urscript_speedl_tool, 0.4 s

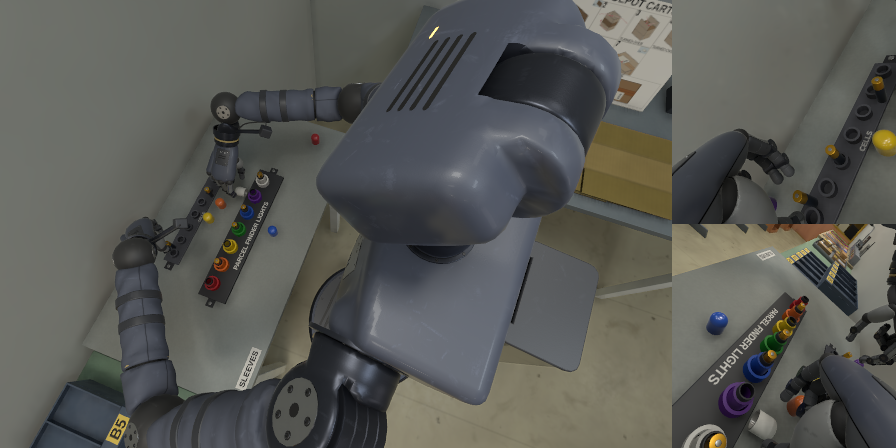R -273 859 426, 0 100 0, -29 -1 -96, 27, tips 15 18 124, 15 76 125, 6 44 74, -10 40 66, -21 39 60. L -446 841 255, 0 100 0, 63 0 -78, 35, tips 15 -21 124, 24 -72 125, 7 -72 126, -10 -40 66, -21 -39 60. Base. Camera 1777, 0 94 34, 100 0 0

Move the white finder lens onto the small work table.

speedl(in_tool([-0.001, 0.000, 0.016, 0.00, 0.00, -0.03]), a=5) # right
rq_move(199) # right
set_thumb([0.000, 0.014, -0.001]) # right
set_index([0.000, -0.010, -0.001]) # right
set_middle([0.000, 0.000, 0.000]) # right
set_ring([0.000, 0.000, -0.003]) # right
set_little([0.000, 0.000, 0.000]) # right
speedl(in_tool([0.000, 0.000, 0.000, 0.00, 0.00, 0.00]), a=5) # left
rq_move(162) # left
set_thumb([0.000, 0.000, 0.000]) # left
set_index([0.000, 0.000, 0.000]) # left
set_middle([0.000, 0.000, 0.000]) # left
set_ring([0.000, 0.000, 0.000]) # left
set_little([0.000, 0.000, 0.000]) # left
set_base([0.000, 0.000, 0.000])
